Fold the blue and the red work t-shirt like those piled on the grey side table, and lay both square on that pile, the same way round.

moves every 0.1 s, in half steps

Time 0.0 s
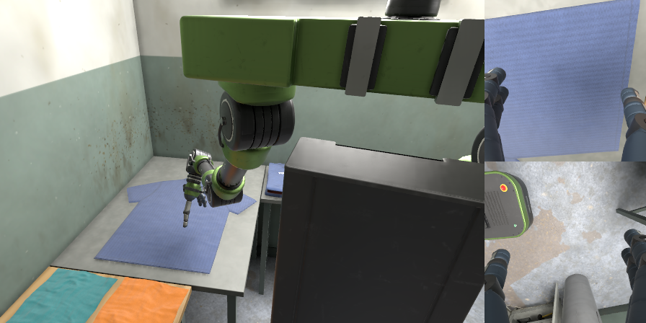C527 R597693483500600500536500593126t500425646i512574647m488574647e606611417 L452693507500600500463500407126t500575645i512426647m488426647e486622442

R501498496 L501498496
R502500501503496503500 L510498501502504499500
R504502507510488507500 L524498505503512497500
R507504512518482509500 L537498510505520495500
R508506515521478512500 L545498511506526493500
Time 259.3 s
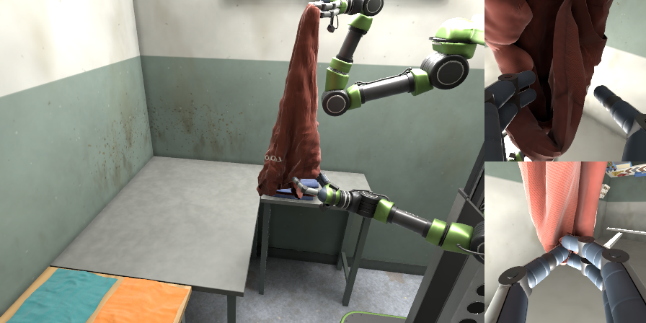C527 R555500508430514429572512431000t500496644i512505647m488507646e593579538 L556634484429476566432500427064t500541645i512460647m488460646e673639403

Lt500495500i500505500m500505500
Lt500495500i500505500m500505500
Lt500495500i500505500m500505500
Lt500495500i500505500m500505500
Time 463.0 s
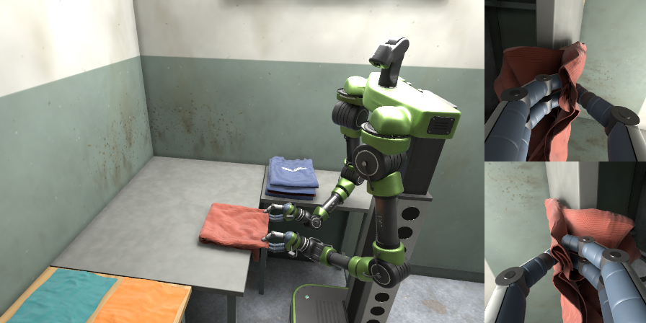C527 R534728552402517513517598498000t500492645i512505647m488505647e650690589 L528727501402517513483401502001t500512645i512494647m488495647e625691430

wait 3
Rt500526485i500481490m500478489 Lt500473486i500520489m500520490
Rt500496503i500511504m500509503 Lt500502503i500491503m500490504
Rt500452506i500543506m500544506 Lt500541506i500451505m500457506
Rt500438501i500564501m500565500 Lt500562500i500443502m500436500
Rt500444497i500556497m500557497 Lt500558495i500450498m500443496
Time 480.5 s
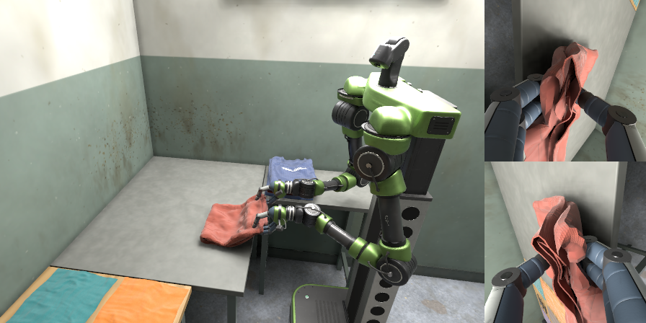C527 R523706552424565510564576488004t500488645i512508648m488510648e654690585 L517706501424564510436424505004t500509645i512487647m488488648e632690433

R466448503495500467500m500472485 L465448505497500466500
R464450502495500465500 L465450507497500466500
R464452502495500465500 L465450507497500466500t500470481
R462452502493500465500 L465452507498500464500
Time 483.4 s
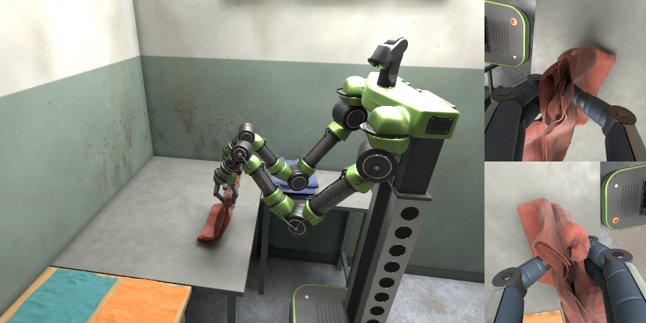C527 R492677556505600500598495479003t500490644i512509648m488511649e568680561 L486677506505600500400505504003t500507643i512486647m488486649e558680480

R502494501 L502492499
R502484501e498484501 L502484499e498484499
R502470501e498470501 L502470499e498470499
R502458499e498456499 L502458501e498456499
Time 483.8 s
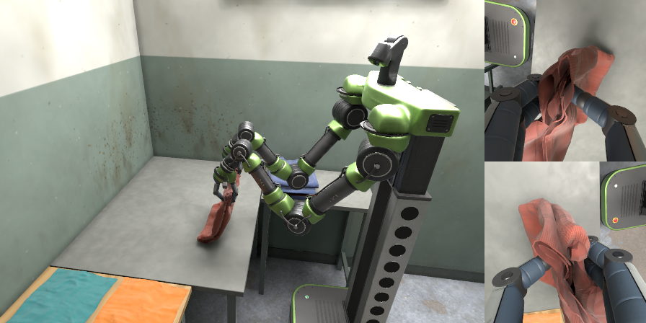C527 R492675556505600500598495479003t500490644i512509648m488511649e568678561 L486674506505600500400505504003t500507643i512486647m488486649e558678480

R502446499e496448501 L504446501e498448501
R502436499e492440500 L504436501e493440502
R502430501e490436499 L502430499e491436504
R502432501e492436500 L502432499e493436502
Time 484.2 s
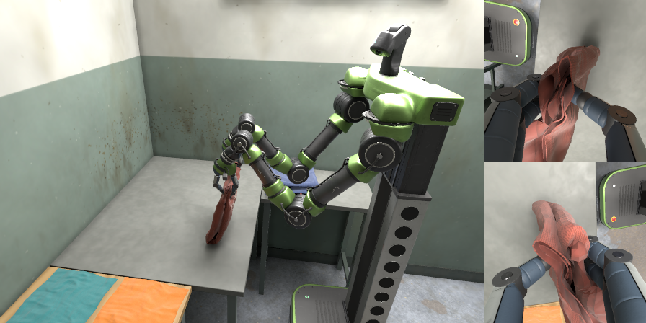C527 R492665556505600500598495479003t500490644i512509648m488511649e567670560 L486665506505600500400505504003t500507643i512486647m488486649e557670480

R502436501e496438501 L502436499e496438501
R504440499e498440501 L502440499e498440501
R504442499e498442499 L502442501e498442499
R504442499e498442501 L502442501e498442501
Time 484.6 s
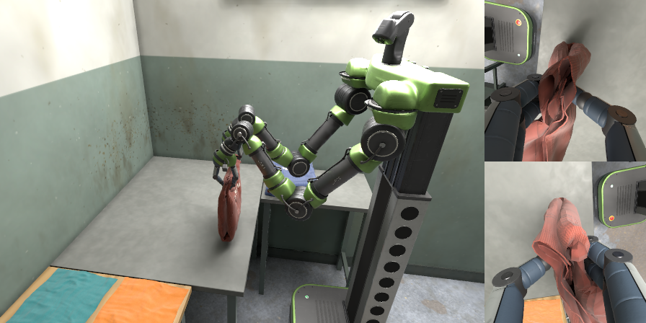C527 R492656556505600500598495479003t500490644i512509648m488511649e567661560 L486656506505600500400505504003t500507643i512486647m488486649e557661480

R502442501e498442501 L502444501e498442499
R502440501e496440501 L502440501e498440501
R502442501e498440501 L502442499e498440499
R502440499e498440501 L502440499e498440499
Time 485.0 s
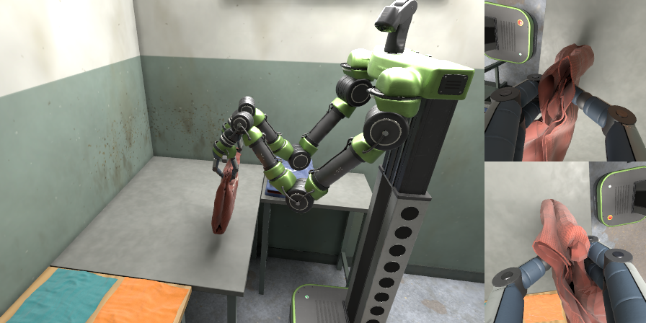C527 R492647556505600500598495479003t500490644i512509648m488511649e567652561 L486647506505600500400505504003t500507643i512486647m488486649e557652481

R502440499e498440501 L504440499e498440499
R502440499e496440501 L504438499e496440501
R502442499e498442501 L504442499e498442501
R502444501e498442501 L502442501e498442501
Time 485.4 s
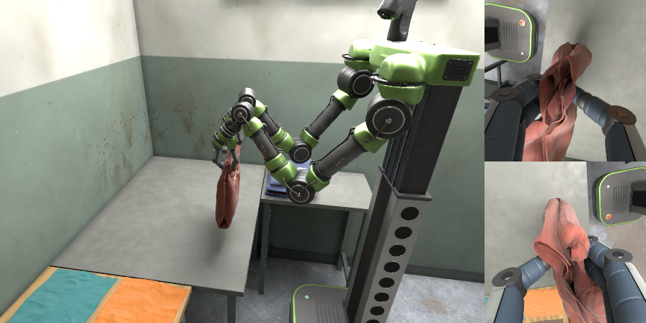C527 R492638556505600500598495479003t500490644i512509648m488511649e567643560 L486638506505600500400505504003t500507643i512486647m488486649e557643481

R502444501e498442501 L502444501e498442499
R504442501e498442501 L502444501e498442499
R504442499e498442501 L502444499e498442499
R504440499e498442501 L502442499e496440501
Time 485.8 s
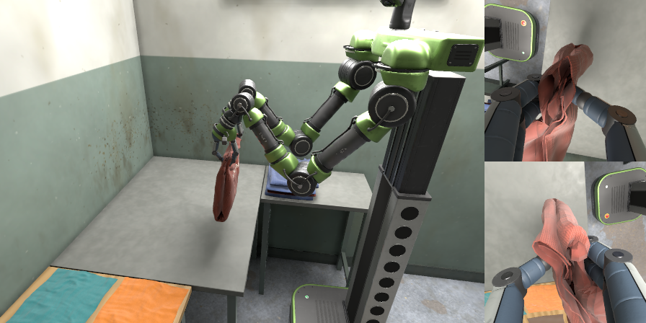C527 R492629556505600500598495479003t500490644i512509648m488511649e567634561 L486629506505600500400505504003t500507643i512486647m488486649e557634481

R502442499e498442501 L502442499e498442499
R502446499e499442502 L502444499e498442499
R502454501e504446501 L502452499e503446497
R502466501e504456501 L504464501e503456497
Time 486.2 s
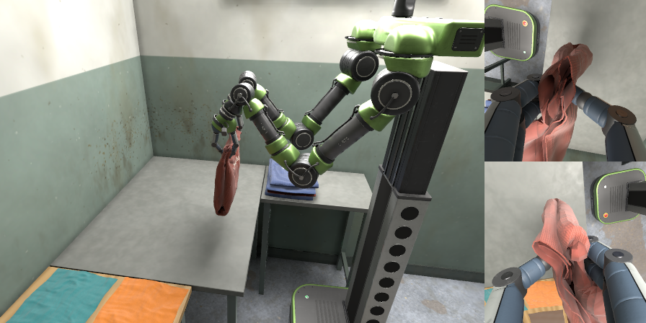C527 R492622556505600500598495479003t500490644i512509648m488511649e568626560 L486621506505600500400505504003t500507643i512486647m488486649e557626480

R502478501
L504490501
hold
hold
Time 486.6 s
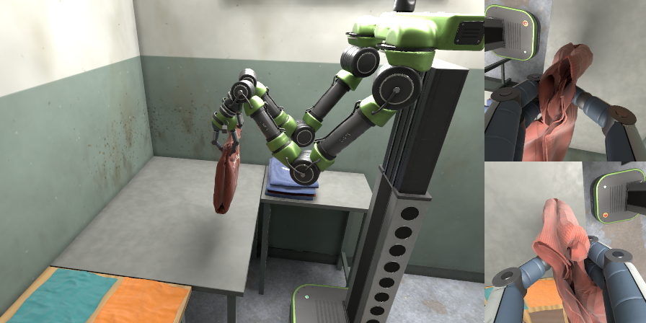C527 R492620556505600500598495479003t500490644i512509648m488511649e568623561 L486620506505600500400505504003t500507643i512486647m488486649e558623480

hold
L502496499
R504496499
hold
hold
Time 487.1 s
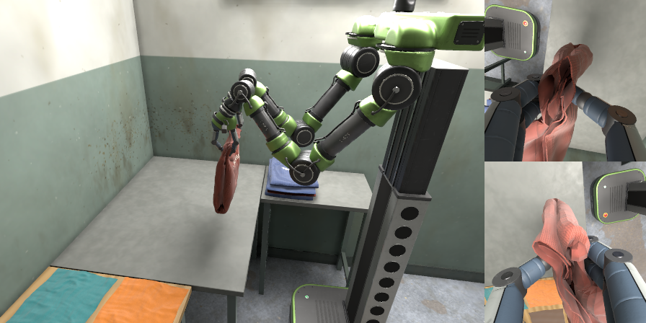C527 R492620556505600500598495479003t500490644i512509648m488511649e568623561 L486619506505600500400505504003t500507643i512486647m488486649e558623480

hold
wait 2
R509500496 L509500496
R519500493 L519500491
R529502487 L527502487
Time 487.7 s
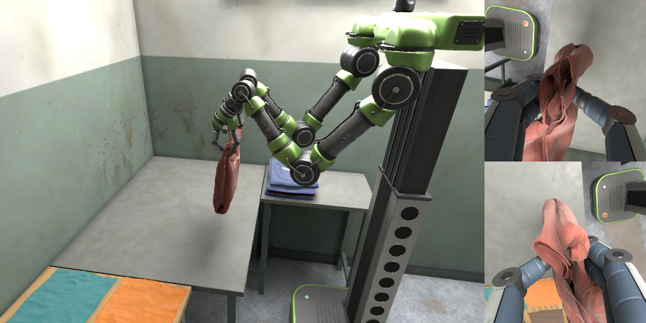C527 R493620555505600499598495479003t500490644i512509648m488511649e569623560 L487620505505600500400505504003t500507643i512486647m488486649e559623480

R534502483 L534502483
R539504480 L539504480500498500500
R544506477 L544506477
R548508476500502500500 L546508476
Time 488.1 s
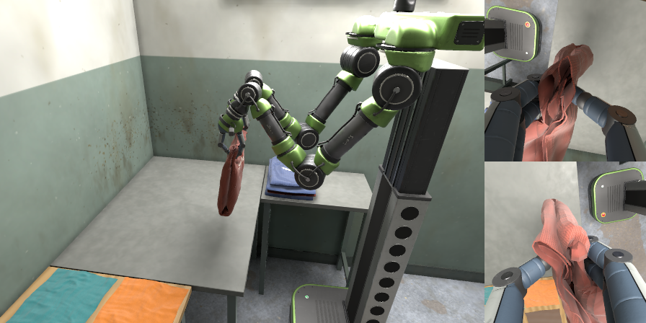C527 R498621552505600500598495479003t500490644i512509648m488511649e572625559 L492621502504600500400504504003t500507643i512486647m488486649e562626478

R553508475 L551508475500498500500
R556508472 L554508472
R558508471 L558510471500498500500
R561510469500500500500 L561510469499498502500
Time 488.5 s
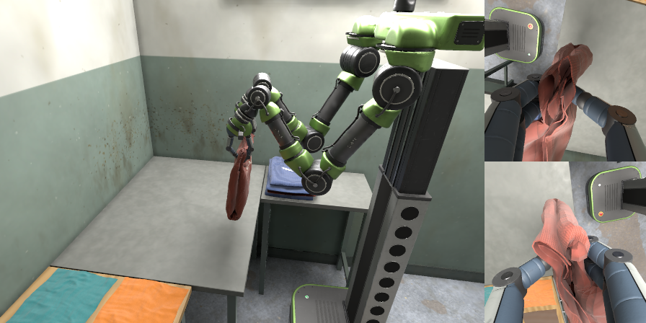C527 R507623548504600500598496478003t500490644i512509648m488511649e578628558 L500622498504600500400504503003t500507643i512486647m488486649e568629475

R563510470499500502500 L561510467
R564510470 L563510468
R564510470 L563510468500498500500
R563510468 L563510470500496500500
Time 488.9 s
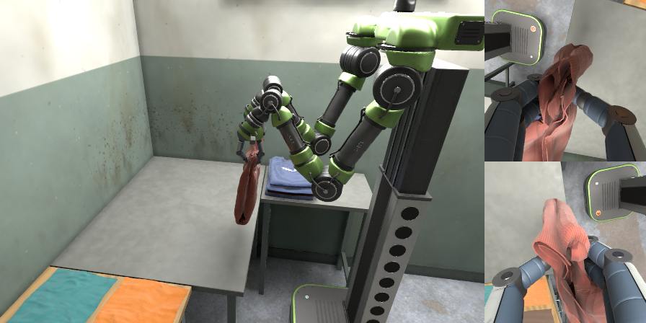C527 R516624543503600499598497478003t500490644i512509648m488511649e586632557 L510624492503600500400503502003t500507643i512486647m488486649e576633471

R561510469500500500500 L561510469
R559510469 L558510471
R558510473 L556510470500498500500
R555508474 L551508473
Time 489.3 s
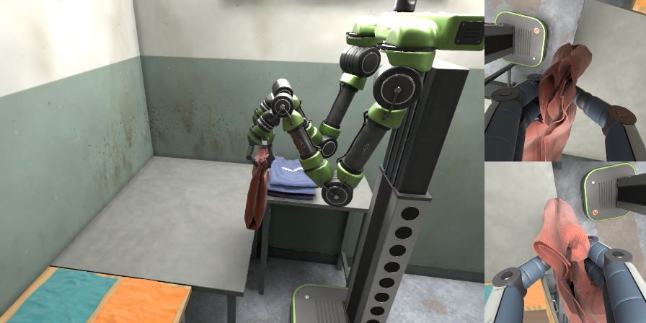C527 R525626538503600500598497479003t500490644i512509648m488511649e593634556 L518626488503600500400503501003t500507643i512486647m488486649e584636468

R550508477500500500500 L549508474499498502500
R546506478 L544506477
R541506480 L541506480498498499500
R536504483 L534506483
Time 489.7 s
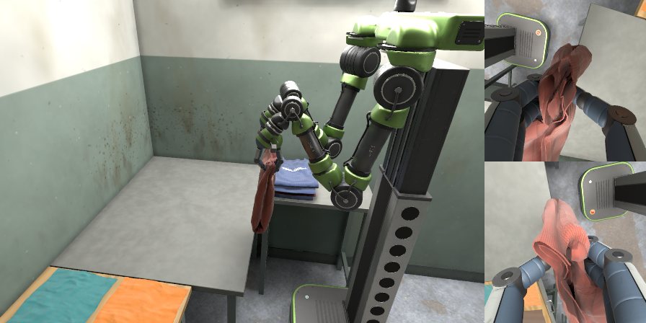C527 R532627535503600500598497478003t500490644i512509648m488511649e598636556 L525627484502600500400502500003t500507644i512486647m488486649e591638465

R530504488499500502500 L529504487500498500500
R521502491 L521504491
hold
hold
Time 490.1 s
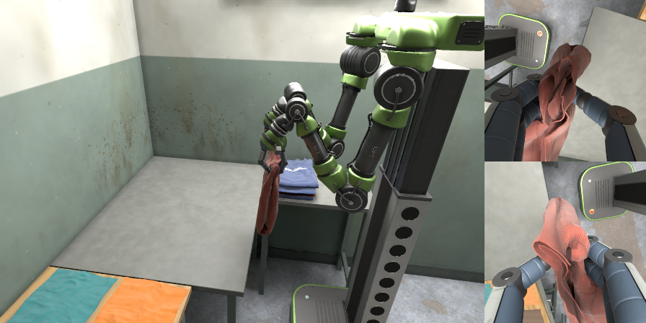C527 R534628533502600500598498479003t500490644i512509648m488511649e601636557 L528628482502600500400502499003t500507644i512486647m488486649e595639463

hold
L502498501
hold
hold
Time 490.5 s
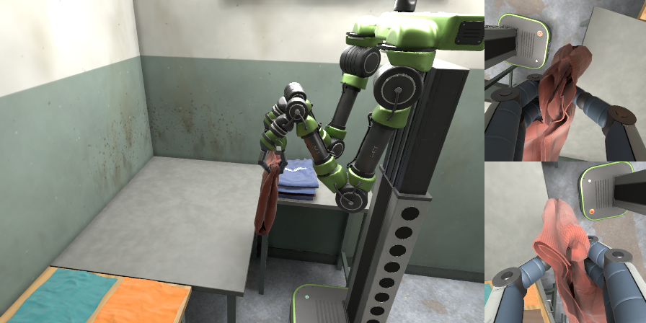C527 R534628533502600500598498479003t500490644i512509648m488511649e601636557 L528628482502600500400502499003t500507644i512486647m488486649e595639463

hold
B500501496
B501503490
B502505482
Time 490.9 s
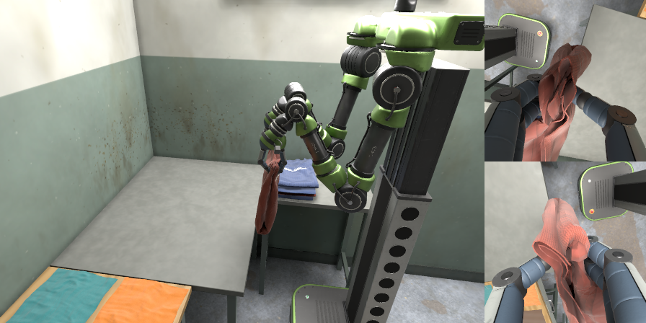C527 R535628534502600499597498477003t500490644i512509648m488511649e601636557 L527628484502600500400502501003t500507644i512486647m488486649e594639463

B503507476
B504509469
B504511462
B505513456
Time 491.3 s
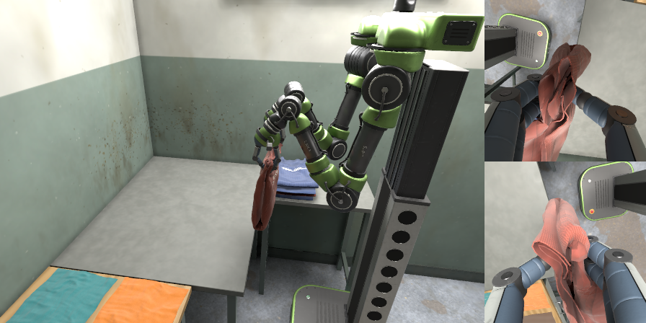C527 R535628540502600499594498467003t500490644i512509648m488511649e603636556 L522628491502600500401502511003t500507643i512486647m488486649e588638464

B506514450
B507516444
B507517439
B507518434
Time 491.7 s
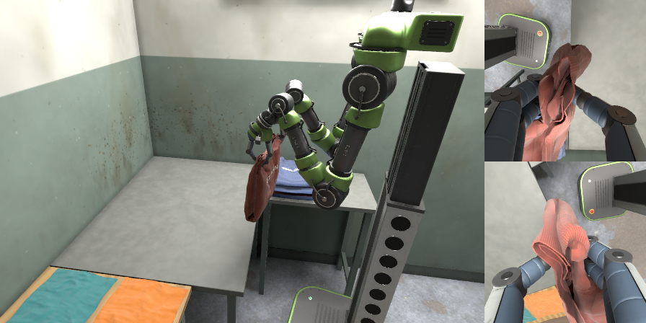C527 R538628550502600499588498452003t500490644i512509648m488511649e607636554 L517628503502600499404502527003t500507643i512486647m488486649e577639465

B508519430
B509521426
B510522423
B510523419
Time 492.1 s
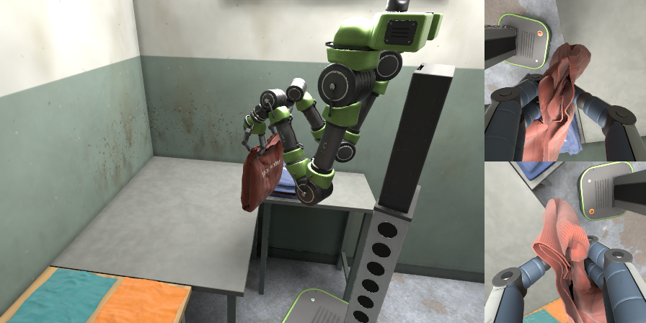C527 R544628562501600499575498434003t500490644i512509648m488511649e612636551 L513628521502600499412502548003t500507643i512486647m488487649e564638471

B510523417
B510524415
B511524414
B511524413
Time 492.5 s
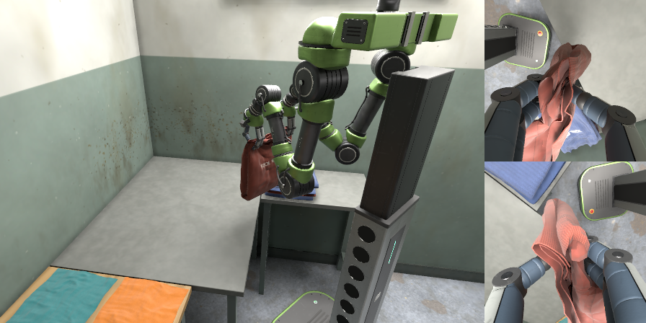C527 R553628574501600498556498417003t500490644i512509648m488511649e617636546 L513628542502600498427502568003t500507643i512486647m488487649e550638480

B511524414
B511524414
B511524415
B510523416
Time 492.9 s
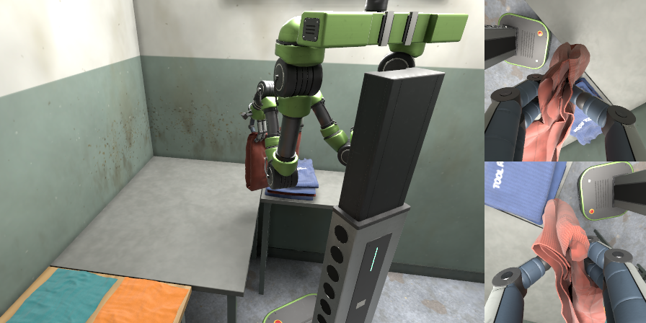C527 R565628583501600498533498406003t500490644i512509648m488511649e620636540 L519628562501600498446502584003t500506643i512486647m488487649e539638494

B510523419
B509522422
B509521425
B509519428
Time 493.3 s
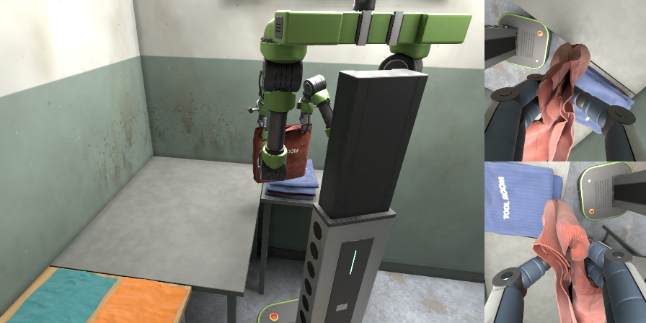C527 R578628589500600498511498401003t500490644i512509648m488511649e622636534 L528628579501600498467502594002t500506643i512486647m488487649e532638507

B508519433
R502498499500502500500 B507518438
B507516443
R501498496 B506514448
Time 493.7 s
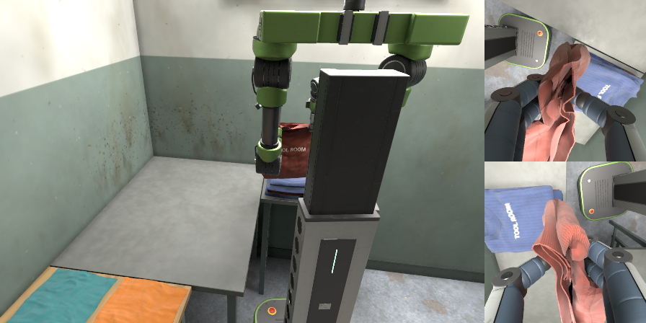C527 R589628591500600498493498400003t500490644i512509648m488511649e622636529 L538628590500600498484502599002t500506643i512486647m488487649e529638520

B505513454
B504511461
B504509467
B503507474
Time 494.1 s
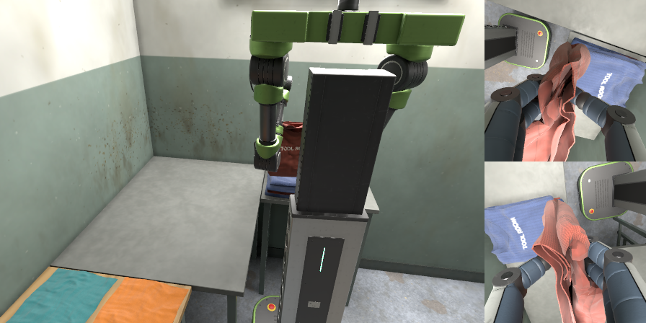C527 R596628591500600498481498402003t500490644i512509648m488511649e622636526 L545628596500600498495502600002t500506643i512486647m488487649e528639528

B502506480
B501504488
B500502495
hold
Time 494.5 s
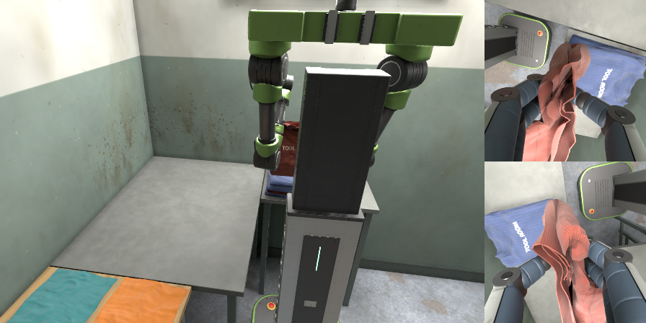C527 R598628591500600498478498402003t500490644i512509648m488511649e621636525 L547628598500600498498502600002t500506643i512486647m488487649e528639530

R501498496
hold
hold
hold
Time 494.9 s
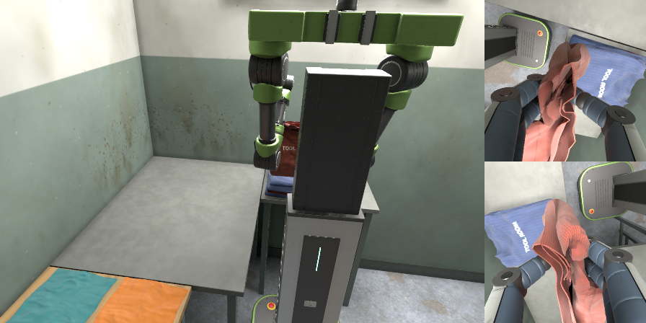C527 R598628591500600498478498402003t500490644i512509648m488511649e621636525 L547628597500600498498502600002t500506643i512486647m488487649e528639530

hold
hold
hold
hold
hold
